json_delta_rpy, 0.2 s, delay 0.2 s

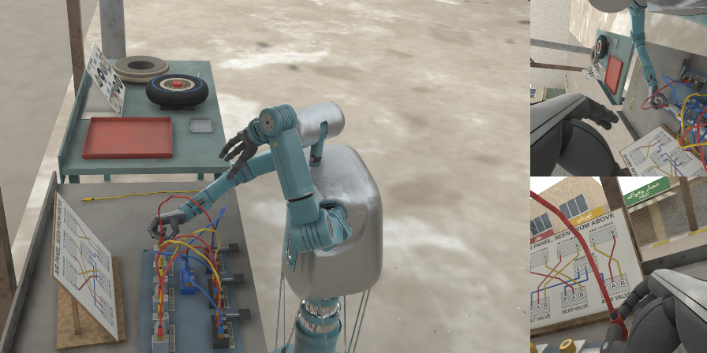R 570 -60 921, 22 88 -42, 97 -17 16, 2, tips 19 35 106, 18 58 107, 7 45 63. L 387 277 1392, 58 5 -81, 0 100 6, 96, tips 15 12 123, 21 -106 124, 4 -106 125. Base. Camera 535 1664 2153, -15 -86 -49, -99 14 7

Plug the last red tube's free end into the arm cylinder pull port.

{"right": {"position": {"x": 0.3, "y": -0.1, "z": -2.9}, "grip": 0.00}}
